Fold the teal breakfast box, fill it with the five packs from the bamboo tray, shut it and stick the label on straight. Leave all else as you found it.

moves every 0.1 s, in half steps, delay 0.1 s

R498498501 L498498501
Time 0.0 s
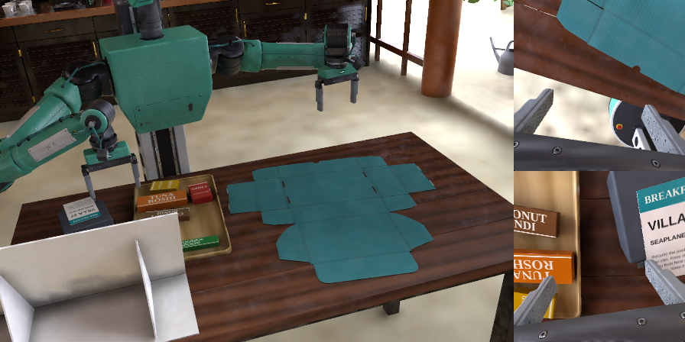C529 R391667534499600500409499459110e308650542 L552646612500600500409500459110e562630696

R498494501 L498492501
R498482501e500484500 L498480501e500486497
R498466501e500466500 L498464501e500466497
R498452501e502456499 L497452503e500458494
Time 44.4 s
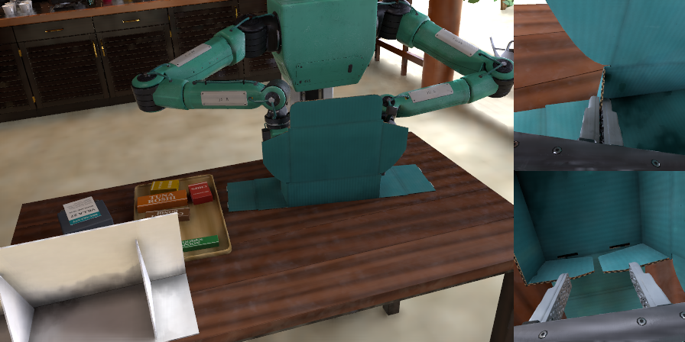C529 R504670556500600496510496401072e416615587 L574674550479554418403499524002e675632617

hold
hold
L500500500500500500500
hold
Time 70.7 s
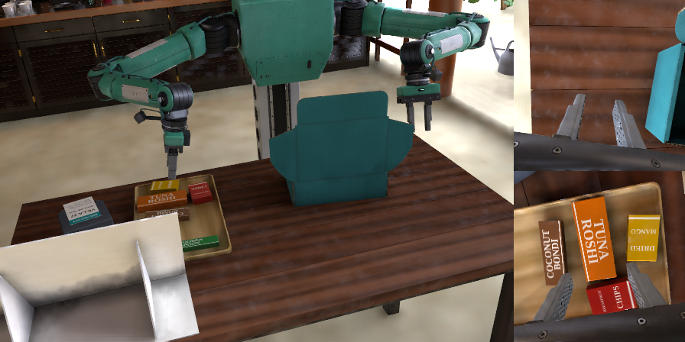C529 R426663550480598495479500598067e374616620 L606653573503594466400500490035e667606661

R487514496500500500505
R464540487
R453564485
R460576488
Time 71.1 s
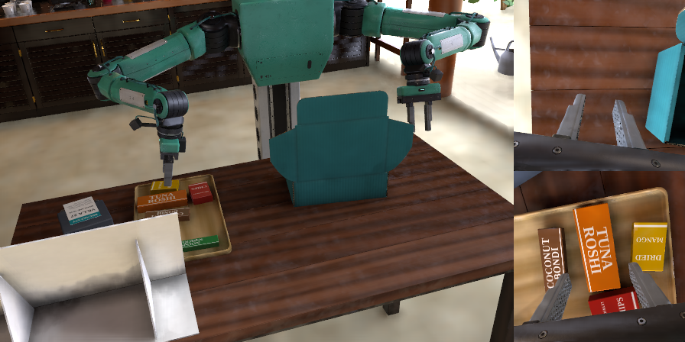C529 R421669548480598496479500598072e373616621 L606653573503594466400500490035e667606661

R474574492e501514504
R490558498
R500536500500500500503
R502514502
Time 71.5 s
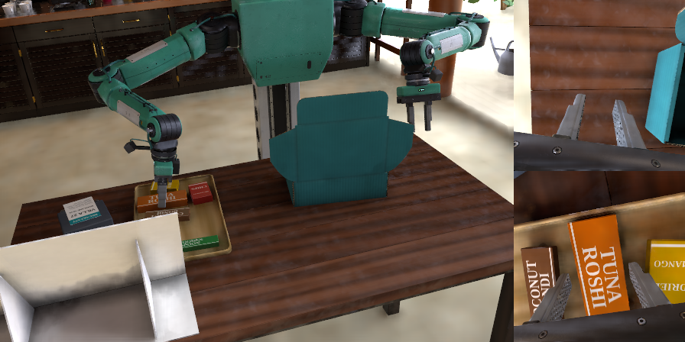C529 R417684547480598496479500598073e373619623 L606653573503594466400500490035e667606661

R500500502
R500496502498500500473
R500498502
hold
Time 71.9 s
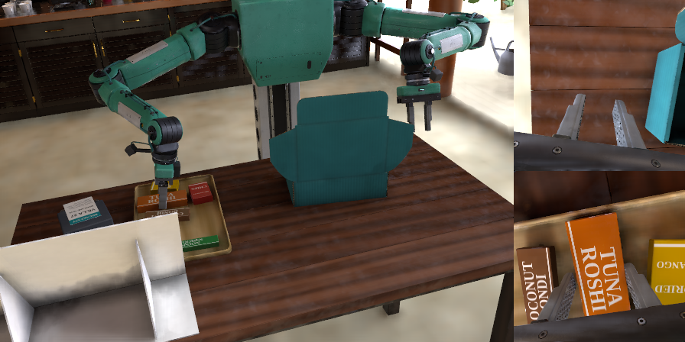C529 R417685547480598496479500598056e373620623 L606653573503594466400500490035e667606661

hold
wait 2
R515450506500494500500
R536404511500486500500
R568396518500470500500
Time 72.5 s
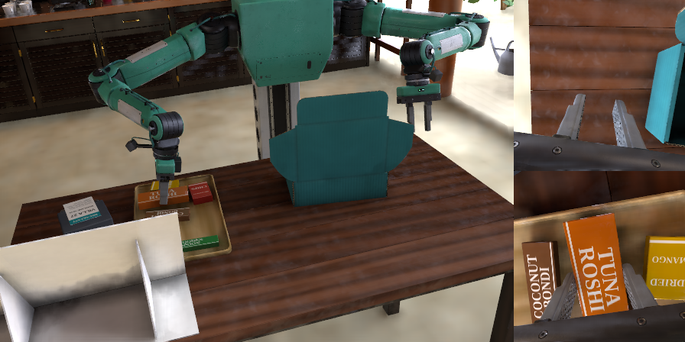C529 R419678547480598495476500597056e373619623 L606653573503594466400500490035e667606661

R593422524500454500500
R611446525500448500500e530498459
R618464528500448500500e537504454
R622476532500448500500e547510448
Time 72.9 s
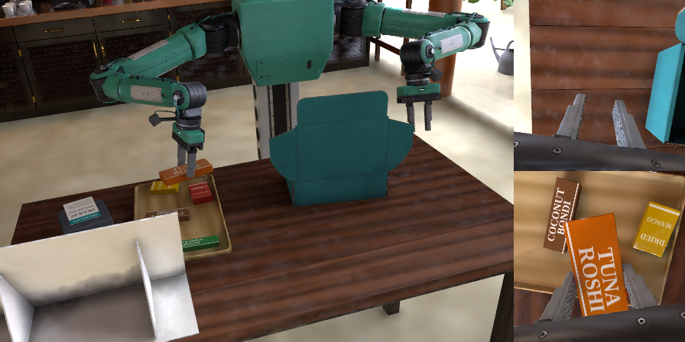C529 R439663552483598489446500584056e376617617 L606653573503594466400500490035e667606661

R624484531500448500500
R624486531500448500500
R624486531500448500500
R624488529500448500500
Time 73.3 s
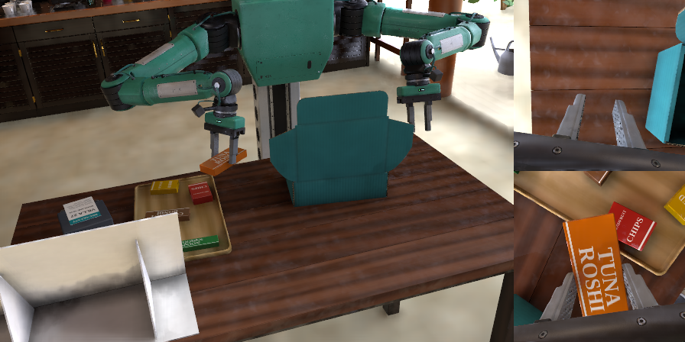C529 R466660558488598483418500557056e387619606 L606653573503594466400500490035e667606661

R626488527500448500500e580508443
R626490517498448498500e588500444
R626492505500448498500
R626494491500448500500
